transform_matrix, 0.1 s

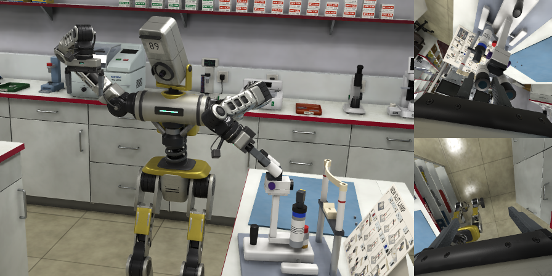R 301 -269 483, 0 0 -100, 0 -100 0, 110. L 526 408 357, -12 76 -64, -94 -29 -16, 39. Base. Camera 1999 473 846, -95 -16 -28, -18 98 4
right matrix: 1.000 0.000 0.001 0.301 0.000 -1.000 0.001 -0.269 0.001 -0.001 -1.000 0.483; gripper: 0.110
left matrix: 0.310 -0.943 -0.124 0.526 -0.584 -0.291 0.758 0.408 -0.751 -0.163 -0.640 0.357; gripper: 0.039
base: 0.000 0.000 0.000

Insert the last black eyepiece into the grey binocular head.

left matrix: 0.310 -0.943 -0.123 0.527 -0.584 -0.291 0.758 0.403 -0.750 -0.163 -0.641 0.361
